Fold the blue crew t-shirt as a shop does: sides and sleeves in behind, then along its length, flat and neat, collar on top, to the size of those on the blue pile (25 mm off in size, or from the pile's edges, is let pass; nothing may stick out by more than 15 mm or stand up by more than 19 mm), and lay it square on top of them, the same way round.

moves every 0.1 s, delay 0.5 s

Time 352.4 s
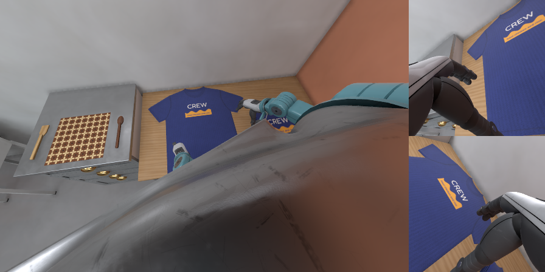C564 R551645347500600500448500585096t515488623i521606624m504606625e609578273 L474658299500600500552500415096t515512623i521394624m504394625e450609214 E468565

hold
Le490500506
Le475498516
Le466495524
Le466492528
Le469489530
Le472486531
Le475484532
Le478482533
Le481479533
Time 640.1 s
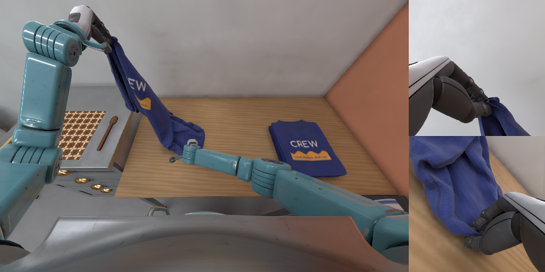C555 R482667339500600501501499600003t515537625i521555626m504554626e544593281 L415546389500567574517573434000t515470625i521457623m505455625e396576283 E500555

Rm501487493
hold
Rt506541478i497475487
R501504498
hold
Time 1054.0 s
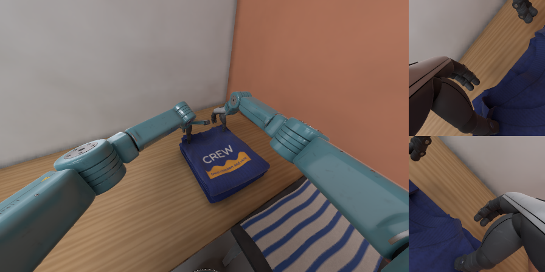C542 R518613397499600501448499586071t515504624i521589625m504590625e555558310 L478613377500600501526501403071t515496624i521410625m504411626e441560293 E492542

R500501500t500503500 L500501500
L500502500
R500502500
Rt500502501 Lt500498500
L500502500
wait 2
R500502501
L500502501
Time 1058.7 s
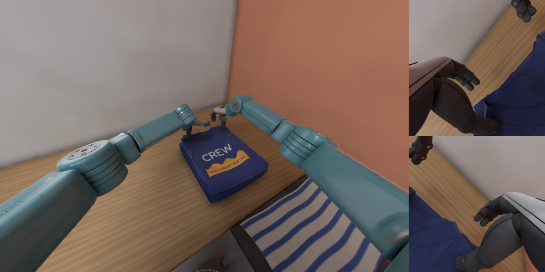C542 R517612399494599511449487585069t515505625i521589625m504590625e562562309 L477613379497600507525508404069t515494624i521410625m504411626e442560293 E492542

R499502502502500501500t500503500 L498502504502500502500
R499502503 L498502504t500495501
R499502503502500501500 L498502503502500501500
R499502503 L498502503503500501500t500493500
R499503503 L498503504
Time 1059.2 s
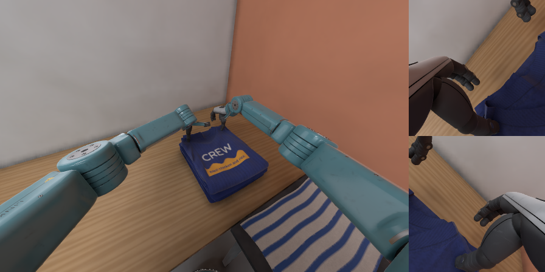C542 R517612400493599513449485585069t515505624i521589625m504590625e562563308 L477613380496599509525510404071t515497624i521410625m504411626e442560293 E492542

R499503503501500501500 L497503504502499501500t500493500
R499502503502500501500 L497502504502499501500
R499502503502500501500 L498502504502500501500
R499502503502500501500 L498502504502500501500
L498502503502500502500t500494500
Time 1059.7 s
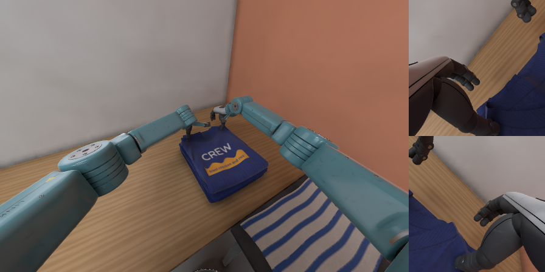C542 R516612401492599515449483585070t515504624i521589625m504590625e562563308 L477613381495599512525513404071t515497624i521410625m504411626e442561293 E492542

hold
hold
L499502502501500500500t500494501
Rt500503500 Lt500495501
hold
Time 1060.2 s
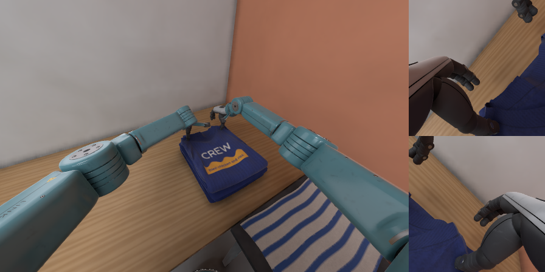C542 R516612401491598517450481584070t515504624i521589625m504590625e562563308 L476612383493599514526515405071t515496624i521410625m504411626e443561293 E492542

hold
hold
Lt500496500
hold
hold
Rt499502501
Lt500497500
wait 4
Rt500502500
Lt500497499
hold
R500500501t500502499 L499500502t501498500
R500497501 L499496502
R500494502 L498492501
R500491501 L499490500
R501489500501499501500 L498490499t500501500e492493502
